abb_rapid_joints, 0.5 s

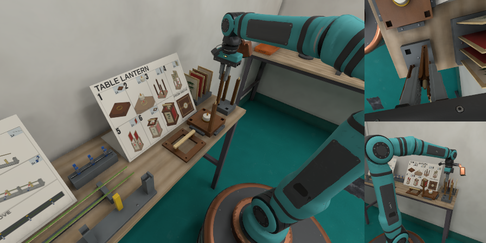R joints 19 -10 109 0 80 63, 532 -158 963, 0 0 -100, 99 14 0, 14. Base. Camera 82 524 1372, 54 -53 -66, -66 -75 6
MoveAbsJ [18.5,-9.6,109.1,-0.1,80.2,63.4], vmax, fine, tool0;
g_MoveTo 13.6;
Set_base [0.0,0.0,0.0];

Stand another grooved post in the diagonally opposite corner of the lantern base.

MoveAbsJ [8.9,-10.1,108.6,-0.3,81.3,73.0], vmax, fine, tool0;
g_MoveTo 0.0;
Set_base [0.0,0.1,0.0];
